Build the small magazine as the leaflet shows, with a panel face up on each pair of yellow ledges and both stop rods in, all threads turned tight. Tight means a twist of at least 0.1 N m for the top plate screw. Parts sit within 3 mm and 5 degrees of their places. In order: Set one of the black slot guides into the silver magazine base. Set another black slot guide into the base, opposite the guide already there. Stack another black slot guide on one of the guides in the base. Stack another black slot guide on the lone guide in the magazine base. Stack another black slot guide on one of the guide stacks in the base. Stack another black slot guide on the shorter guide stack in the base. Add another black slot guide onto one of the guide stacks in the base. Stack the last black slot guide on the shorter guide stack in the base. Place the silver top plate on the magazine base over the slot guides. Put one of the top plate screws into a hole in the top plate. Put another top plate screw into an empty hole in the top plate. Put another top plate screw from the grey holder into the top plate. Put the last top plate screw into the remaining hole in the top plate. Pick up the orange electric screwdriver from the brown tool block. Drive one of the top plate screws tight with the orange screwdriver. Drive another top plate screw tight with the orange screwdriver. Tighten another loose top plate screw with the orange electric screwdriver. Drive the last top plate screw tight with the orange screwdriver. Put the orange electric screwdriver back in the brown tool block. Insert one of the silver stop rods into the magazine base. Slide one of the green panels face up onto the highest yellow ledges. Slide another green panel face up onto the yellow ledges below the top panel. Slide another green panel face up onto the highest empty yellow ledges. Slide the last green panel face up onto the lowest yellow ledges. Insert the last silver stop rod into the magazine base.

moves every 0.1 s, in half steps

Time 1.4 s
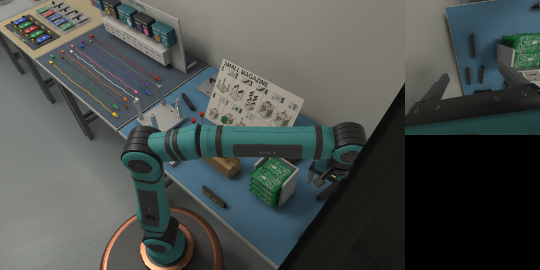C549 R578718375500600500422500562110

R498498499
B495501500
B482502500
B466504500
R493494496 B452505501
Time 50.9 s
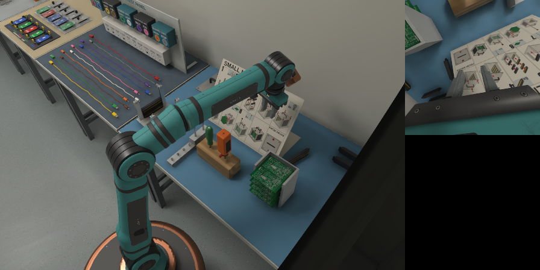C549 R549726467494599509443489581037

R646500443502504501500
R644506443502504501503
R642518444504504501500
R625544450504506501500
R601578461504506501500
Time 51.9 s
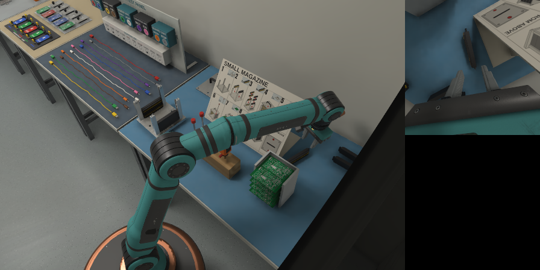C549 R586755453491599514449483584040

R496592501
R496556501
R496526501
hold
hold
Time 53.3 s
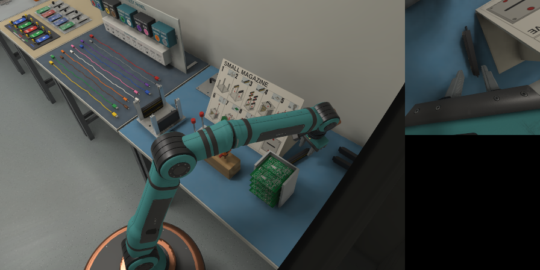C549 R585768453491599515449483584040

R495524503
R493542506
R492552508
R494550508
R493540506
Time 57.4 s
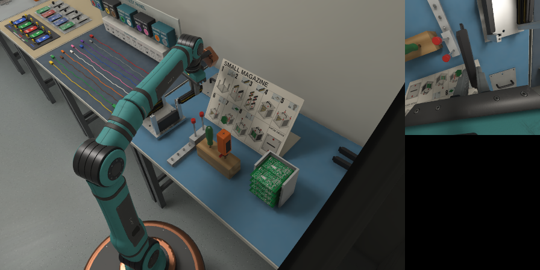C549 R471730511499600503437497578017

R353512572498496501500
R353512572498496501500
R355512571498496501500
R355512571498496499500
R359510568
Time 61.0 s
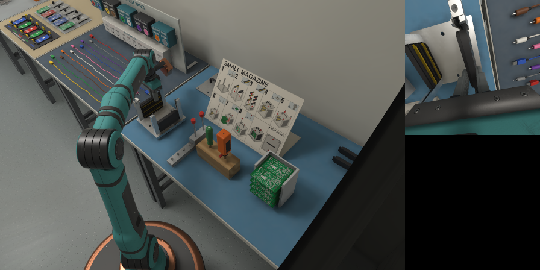C549 R422760535499600501434499575017

hold
hold
R499502498500500500513
hold
hold
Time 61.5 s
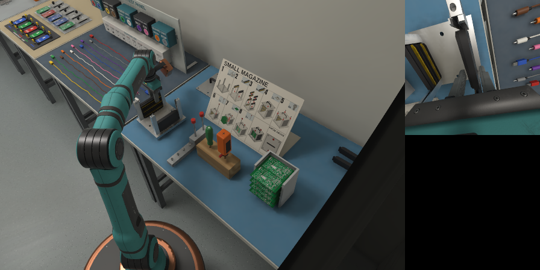C549 R422761535499600501434499575030

hold
R501486498
R501472498
R508450492
R523432479
R551426460
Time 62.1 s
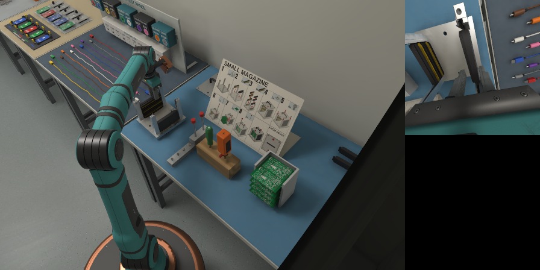C549 R423754535499600501434499575030

R585430436
R609438419
R623446410
R626448407
R628450406
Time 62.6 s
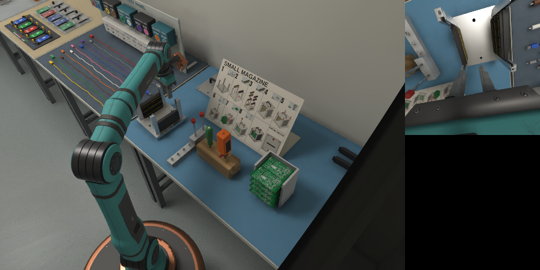C549 R444742519499600501434498575030

R630452406
R632458403
R632466403
R634478403
R634490403499500498503
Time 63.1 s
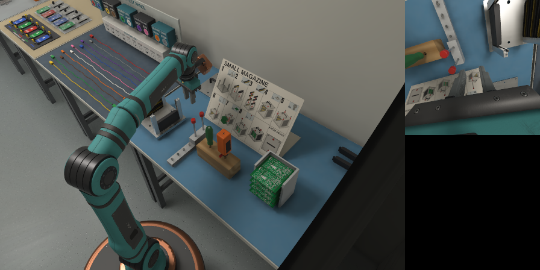C549 R468734502499600501434498575030

R634502403
R634512403
R634518403
R634520403
R634520403
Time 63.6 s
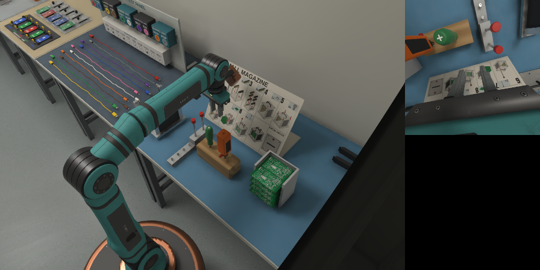C549 R499736480499600501434498575033

R634520403
R634520403498500499503
R634520403
R634522403
R634520403
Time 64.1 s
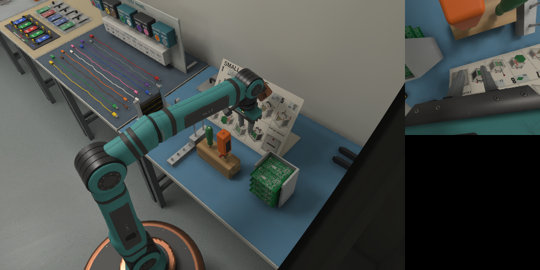C549 R527740460498600501434498575036

R634520403
R634520403499500496503
R634522403
R632522403
R632526403498500499500
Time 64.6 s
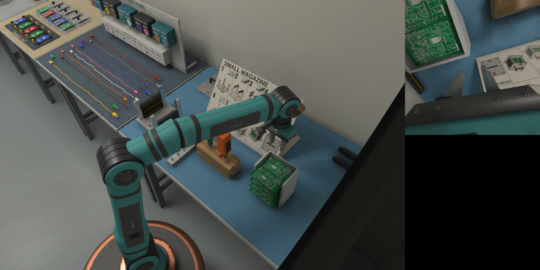C549 R555745439499600501434499575039

R632528405
R630532406
R630536406
R628540406
R628542406
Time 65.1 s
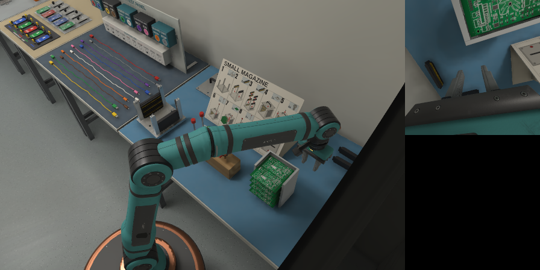C549 R582752420499600501434499575039

R629542408
R625540409
R622540412
R606540422
R581538439
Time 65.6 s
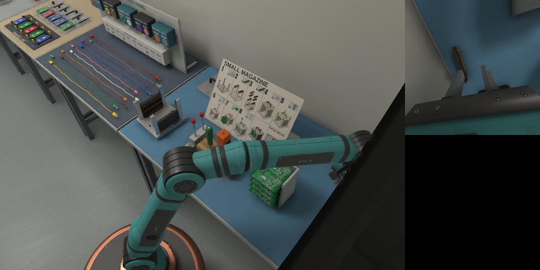C549 R608761401499600501434499575039

R552540461
R524540481
R506536492
hold
hold
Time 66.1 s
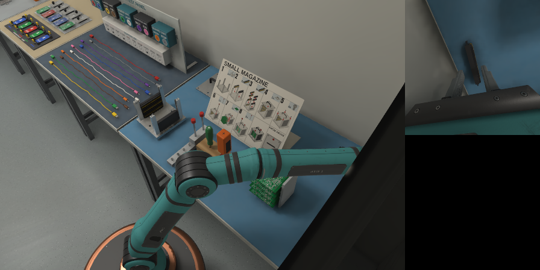C549 R615769396500600500434500575039

R498498501
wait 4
R494496502
hold
hold
hold
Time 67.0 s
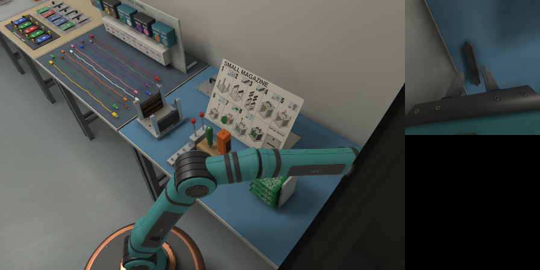C549 R615769396500600500434500575039

hold
R498510501
R496524501
R496544501500498500500
R496554501
R496550501
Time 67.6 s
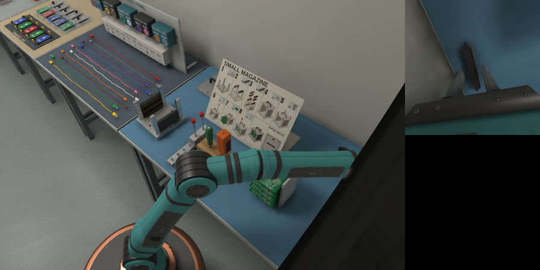C549 R615775396500600500433500575039

R498540501
R498522499
R498508499499500498461
hold
hold
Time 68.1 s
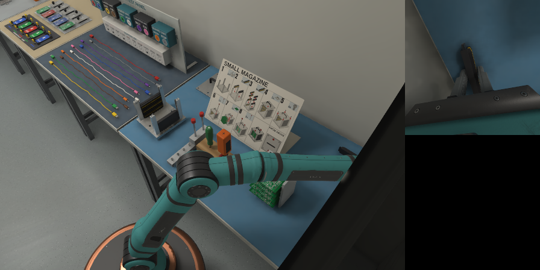C549 R615781396500600500433500574018

hold
R498494501
R498480501
R494460502
R476430512
R453406527
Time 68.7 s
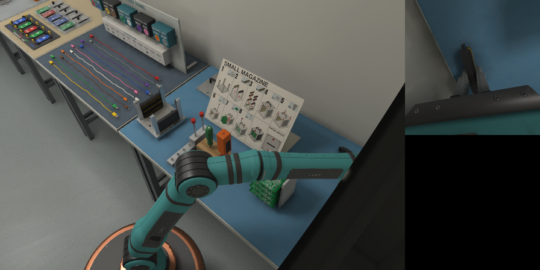C549 R614776397500600500433500574017

R427390544
R409384555
R398388562
R395388563
R395390565
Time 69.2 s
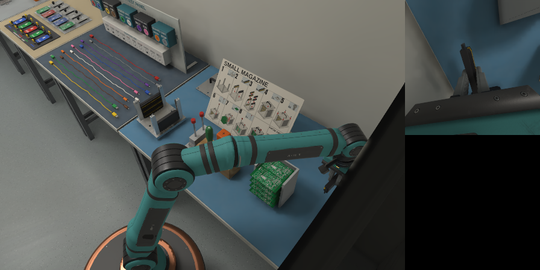C549 R597754408501600500433501574017

R393388564501500502500
R391392566
R389396566
R383408572
R377420576
